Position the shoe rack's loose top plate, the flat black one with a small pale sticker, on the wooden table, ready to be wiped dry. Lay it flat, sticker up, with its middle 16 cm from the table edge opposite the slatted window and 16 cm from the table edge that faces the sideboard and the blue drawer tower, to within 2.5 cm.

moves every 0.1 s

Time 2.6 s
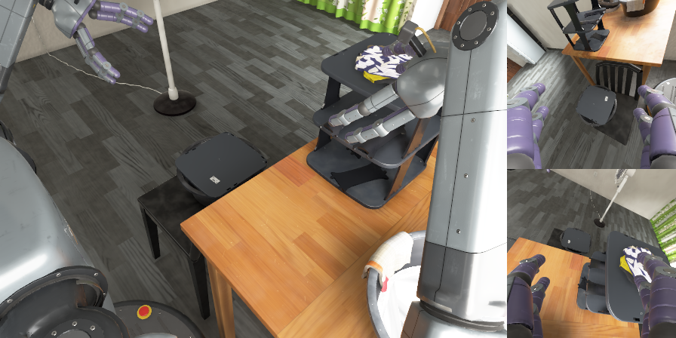C546 R552588387462564567560462570151t522413676i522587676m478587676r478413676e539610265 L421605460577564495465535413151t522588676i522412676m478412676r478588676e320646422

Lt500499500i500501500m500501500r500499500
L499504499498498500500t500491500i500509500m500509500r500491500
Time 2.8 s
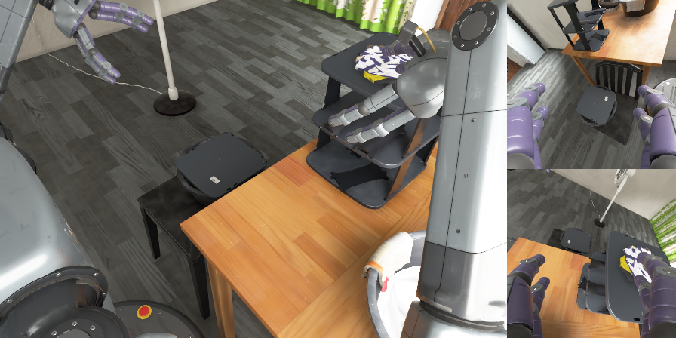C546 R552588387462564567560463570151t522413676i522587676m478587676r478413676e539610265 L421605460577564495466535413151t522587676i522413676m478413676r478587676e320646422

L498511498495494499500t500488500i500512500m500512500r500488500
L497519498492491499500t500489500i500511500m500511500r500489500
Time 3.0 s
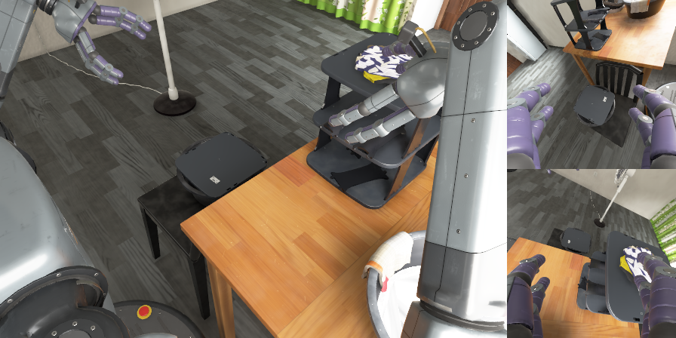C546 R552588387462564567560463570151t522413676i522587676m478587676r478413676e539610265 L421607460577563496469532410139t522579676i522421676m478421676r478579676e320649420

L495525497489488499500t500492500i500511500m500511500r500489500
L495528497487487499500t500495500i500511500m500511500r500489500
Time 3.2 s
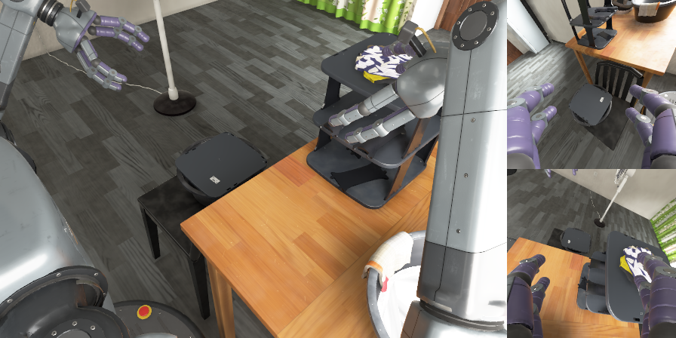C546 R552588387462564567560463570151t522413676i522587676m478587676r478413676e539610265 L420615459578562499481522404124t522572676i522429676m478429676r478571676e320654415

L496528497487487499500t500495500i500511500m500511500r500489500
L496527497487487499500t500494500i500511500m500511500r500489500
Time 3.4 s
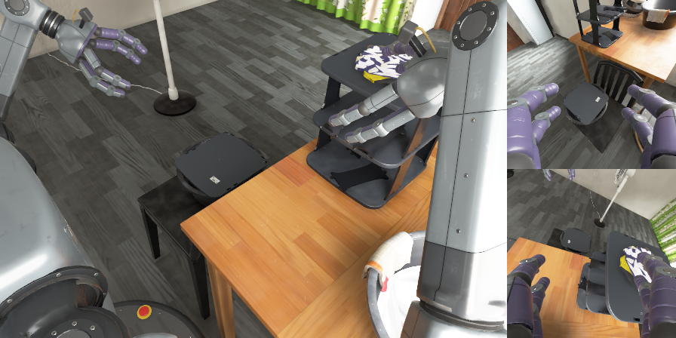C546 R552588387462564567560463570151t522413676i522587676m478587676r478413676e539610265 L419621459579561500491513401114t522569676i522436676m478436676r478564676e320659409

L496528497488487499500t500493500i500511500m500511500r500489500
L496528496488486499500t500492500i500511500m500511500r500489500
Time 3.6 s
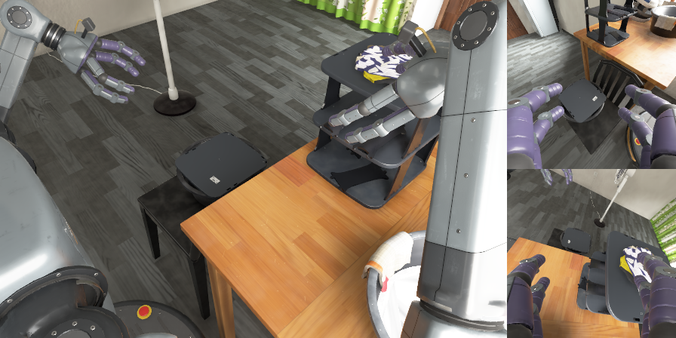C546 R552588387462564567560463570151t522413676i522587676m478587676r478413676e539610265 L418627458579561503501503400103t522564676i522443676m478443676r478557676e320664403

L496527496487486499500t500492500i500505500m500505500r500495500
L496527497487487499500t500491500i500505500m500505500r500495500
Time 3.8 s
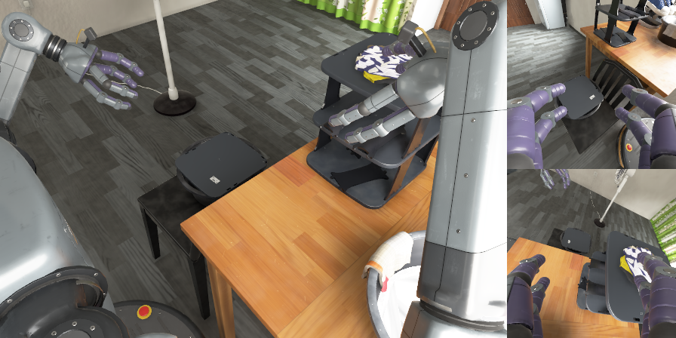C546 R552588387462564567560463570151t522413676i522587676m478587676r478413676e539610265 L417632457580560505510495401095t522560676i522446676m478446676r478554676e320668395

L497528498488487499500t500491500i500504500m500504500r500496500e498511468
L497528498488487498500t500502500i500502500m500502500r500498500e498509468
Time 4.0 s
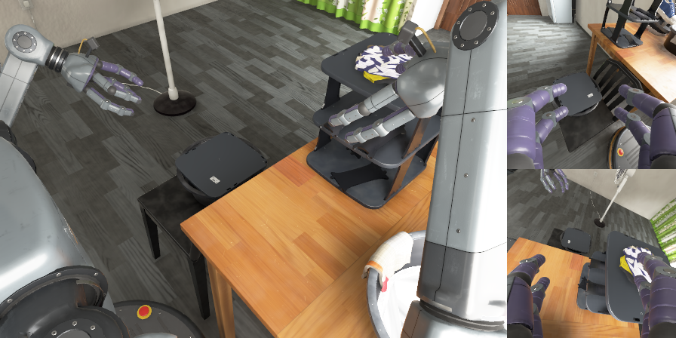C546 R552588387462564567560463570151t522413676i522587676m478587676r478413676e539610265 L417640457580560508522483404086t522554676i522449676m478449676r478551676e320670388

L497528497487487499500t500496500i500512499m500512499r500488499e500509469
L498527497487487499500i500501500m500501500r500499500
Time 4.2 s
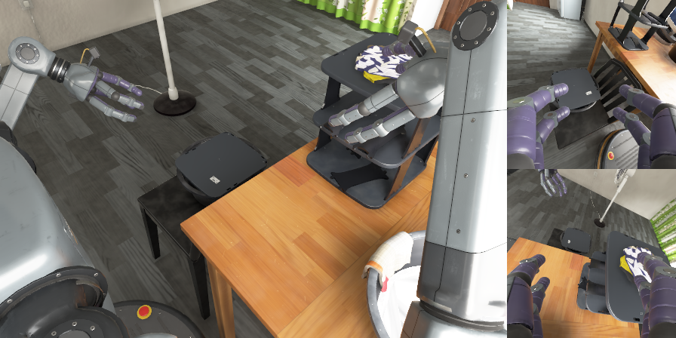C546 R552588387462564567560462570151t522413676i522587676m478587676r478413676e539611265 L416646456579560510531474409081t522554676i522454676m478454676r478546676e320672381

L499527498488486499500t500496500
L498528498488486499500t500497500i500501500m500501500r500499500
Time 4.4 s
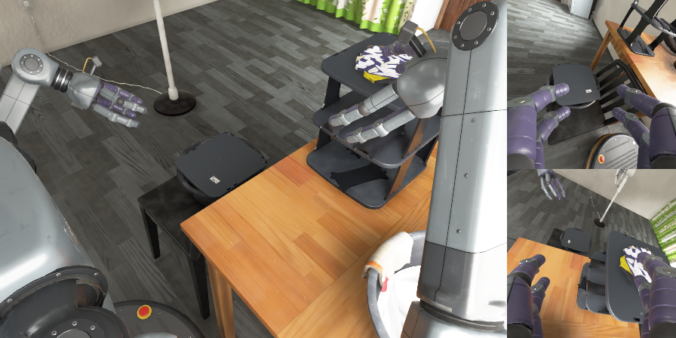C546 R552588387462564567560463570151t522413676i522587676m478587676r478413676e539610265 L416652456579560513541465416081t522551676i522452676m478452676r478548676e320674375

L499527498488487499500i500498500m500498500r500502500
L499527498487487499500
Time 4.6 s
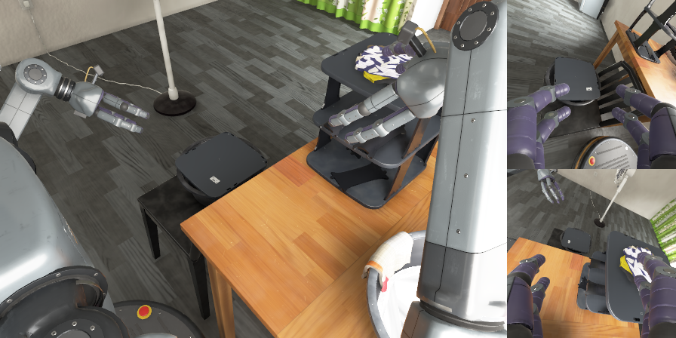C546 R552588387462564567560462570151t522413676i522587676m478587676r478413676e539610265 L416658456578561515549457424078t522550676i522452676m478452676r478548676e321675369

L499527498487487499500
L500527498488487499500
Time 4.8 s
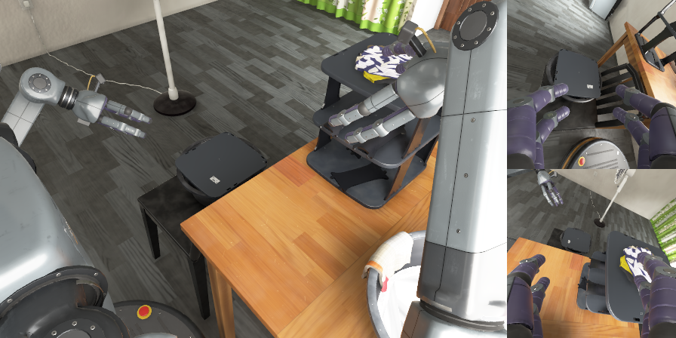C546 R552588387462564567560463570151t522413676i522587676m478587676r478413676e539610265 L415664455577561517555449434080t522550676i522451676m478451676r478549676e322675363

L501526499488486498500
L501527499487486498500
